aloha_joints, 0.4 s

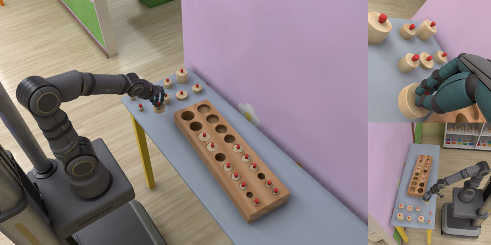R joints 6 -12 21 134 21 18 -23, 416 123 90, 5 0 -100, 94 35 5, 3, tips 13 31 105, 21 42 105, 6 51 107. Torso joints 369. Base. Camera 38 -693 939, 35 58 -74, 83 -55 -4
[0.105, -0.208, 0.359, 2.341, 0.371, 0.321, -0.401, 0.04, 0.013, 0.031, 0.105, 0.021, 0.042, 0.105, 0.006, 0.051, 0.107, 0.369, 0.000, 0.000, 0.000]

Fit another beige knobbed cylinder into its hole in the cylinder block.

[0.226, -0.084, 0.242, 2.143, 0.305, 0.350, -0.404, 0.00, 0.013, 0.037, 0.103, 0.020, 0.040, 0.106, 0.005, 0.045, 0.104, 0.369, 0.000, 0.000, 0.000]
